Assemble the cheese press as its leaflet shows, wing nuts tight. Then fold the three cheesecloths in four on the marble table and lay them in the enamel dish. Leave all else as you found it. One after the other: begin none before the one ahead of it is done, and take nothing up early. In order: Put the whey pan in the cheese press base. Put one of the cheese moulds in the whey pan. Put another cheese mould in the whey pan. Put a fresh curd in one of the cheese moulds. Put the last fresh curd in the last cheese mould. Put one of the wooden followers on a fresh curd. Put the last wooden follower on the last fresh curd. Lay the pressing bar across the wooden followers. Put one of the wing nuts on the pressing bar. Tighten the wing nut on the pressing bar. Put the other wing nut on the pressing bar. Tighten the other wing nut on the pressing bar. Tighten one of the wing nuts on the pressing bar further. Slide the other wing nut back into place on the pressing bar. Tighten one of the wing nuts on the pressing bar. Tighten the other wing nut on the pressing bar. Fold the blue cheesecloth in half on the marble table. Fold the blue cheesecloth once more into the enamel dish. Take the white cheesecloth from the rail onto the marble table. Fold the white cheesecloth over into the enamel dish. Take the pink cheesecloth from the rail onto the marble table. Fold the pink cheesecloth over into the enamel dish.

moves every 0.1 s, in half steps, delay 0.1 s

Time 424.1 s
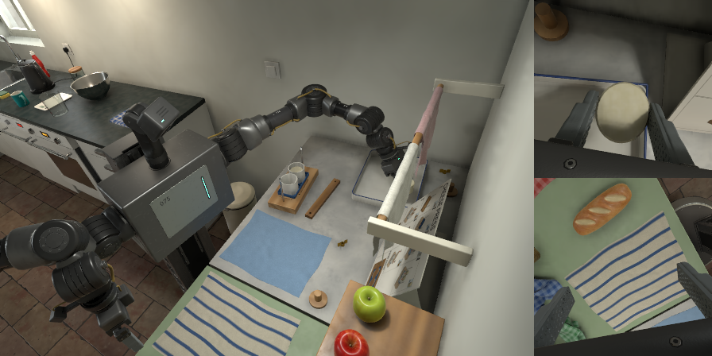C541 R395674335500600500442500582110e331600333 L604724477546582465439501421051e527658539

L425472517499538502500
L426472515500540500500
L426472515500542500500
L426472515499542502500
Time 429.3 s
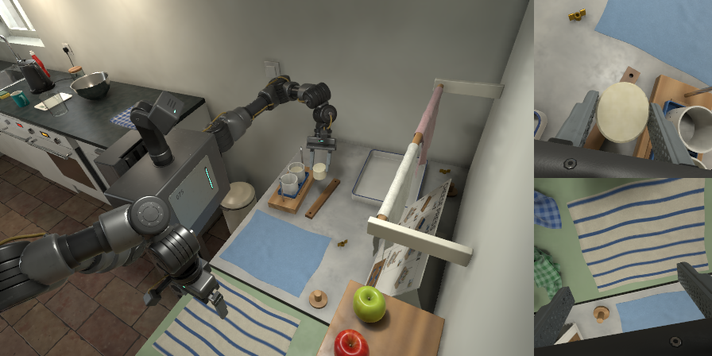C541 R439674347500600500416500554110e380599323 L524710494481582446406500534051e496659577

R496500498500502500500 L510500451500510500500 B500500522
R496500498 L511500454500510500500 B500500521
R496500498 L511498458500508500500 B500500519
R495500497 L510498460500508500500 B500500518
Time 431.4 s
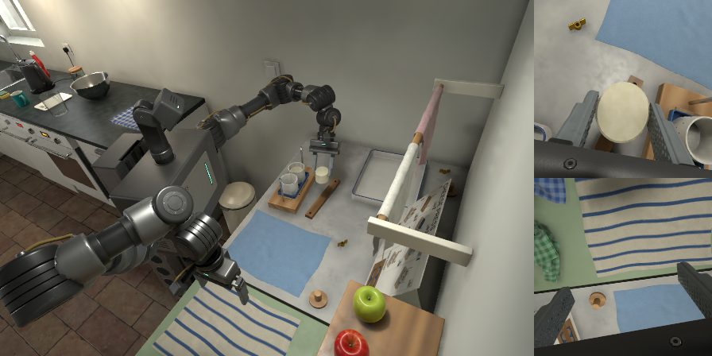C541 R449674352500600500412500547110e393601321 L525710488478582447407500538051e499657571

hold
hold
L494500503
L484502509500502500500e489492512
L468504517500504500500e480492526
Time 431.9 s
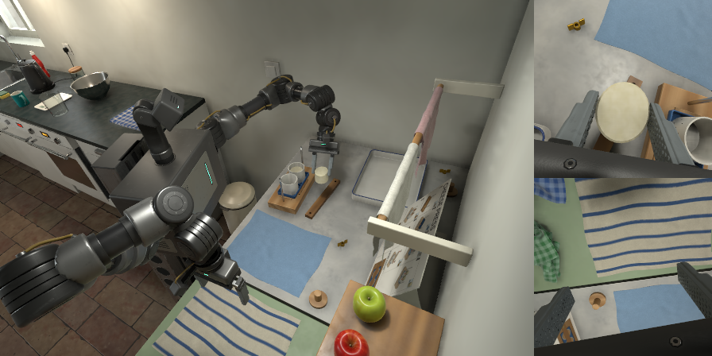C541 R449674352500600500412500547110e393601321 L524710488478582447407500538051e498657571

L456504524500506500500e473494533
L443506531500508500500
L437506534500508500500
L434508535500508500500
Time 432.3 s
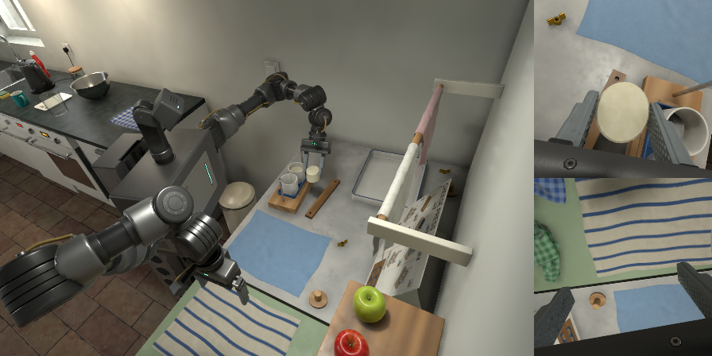C541 R449674352500600500412500547110e393601321 L515711493476582448409500542051e493656577

L435508534500508500500
L438508533499508502500
L444510529499506502500
L453512525
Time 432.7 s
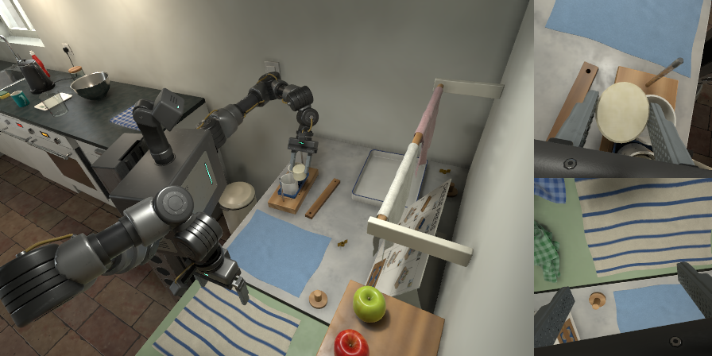C541 R449674352500600500412500547110e393601321 L502713500473582449411500546051e485658585

L459512521500502500500
L466510518
L471510516
L480508512
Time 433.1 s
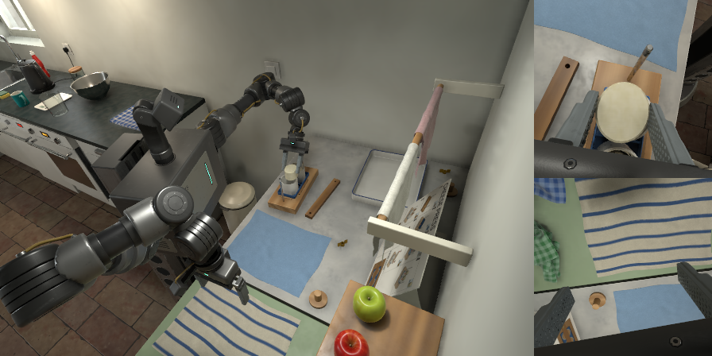C541 R449674352500600500412500547110e393601321 L494716504473582450412500547051e478661591

L487504507
hold
hold
hold
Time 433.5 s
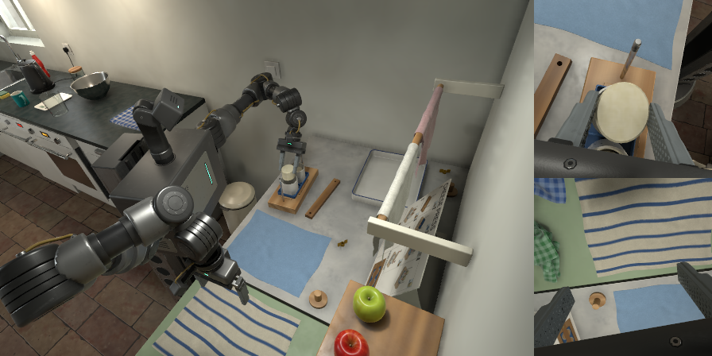C541 R449674352500600500412500547110e393601321 L492716505473582450412500547051e476661592

L500500500
L498502499
L498506499
L497510496
L499514497
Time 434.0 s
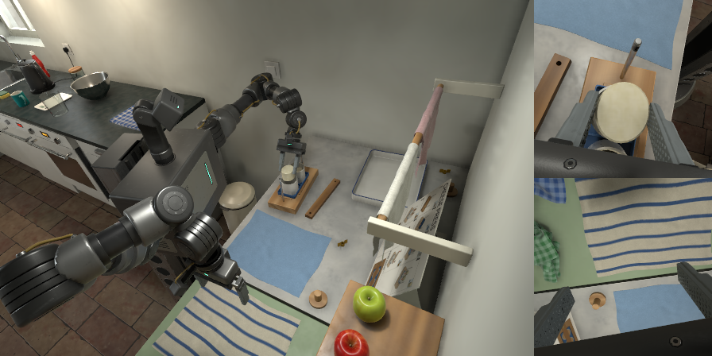C541 R449674352500600500412500547110e393601321 L492717505473582450412500547051e476661592

L499518497
L500522500
L500524500
L500522500
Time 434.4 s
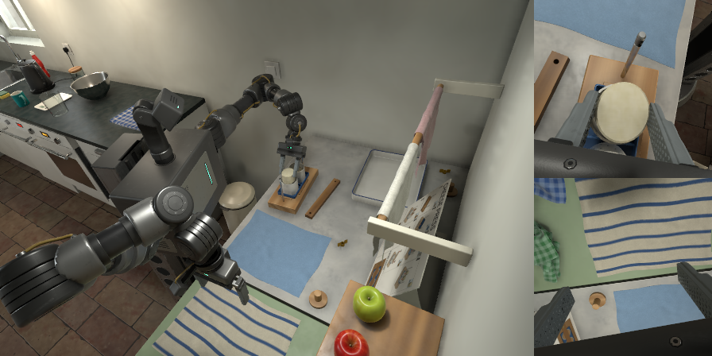C541 R449674352500600500412500547110e393601321 L492722505473582450412500547051e477663592

L498518499
L500514500
L500508500
hold
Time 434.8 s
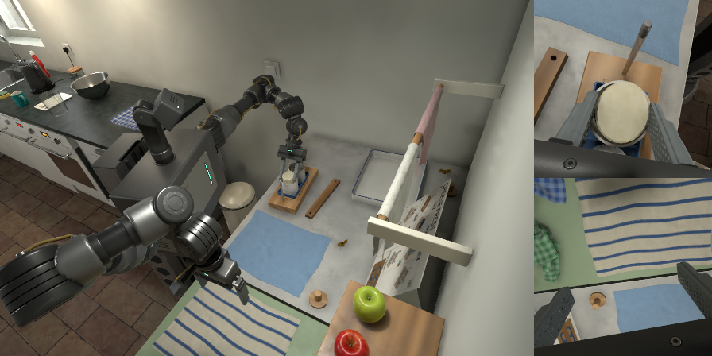C541 R449674352500600500412500547110e393601321 L492725504473582450412500547051e477664592

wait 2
L499500502500500500503
hold
L500500500500500500507
hold
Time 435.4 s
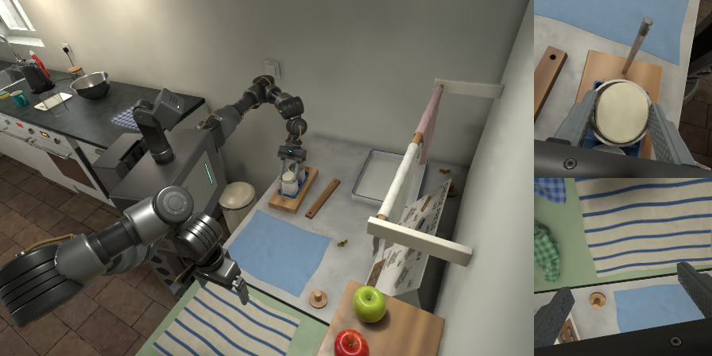C541 R449674352500600500412500547110e393601321 L492725505473582450412500547058e477664592

L498500499500500500504
hold
L500500500500500500514
hold
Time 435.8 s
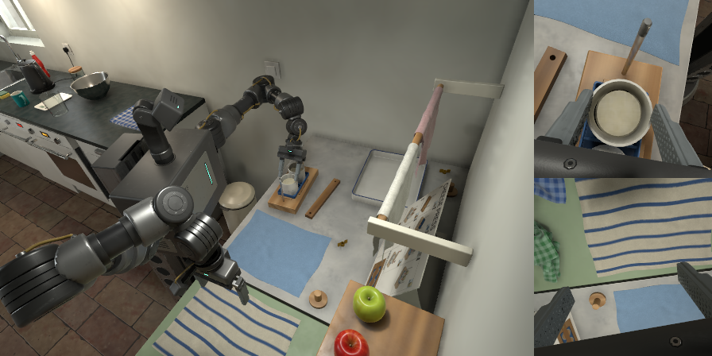C541 R449674352500600500412500547110e393601321 L492725505473582450412500547076e477664592

hold
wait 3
L500494500
L500486500
L497472501
